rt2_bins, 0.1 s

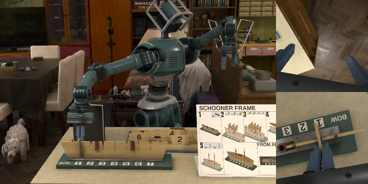R 169 -826 98, 20 -28 -94, -80 -60 1, 4. L 404 102 317, 0 0 -100, 0 100 0, 110. Base. Camera 1262 -1717 667, -63 74 -25, 76 65 -2

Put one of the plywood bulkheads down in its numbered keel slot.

0 128 128 126 128 128 128 255 128 128 128 128 128 128 0 128 128 128
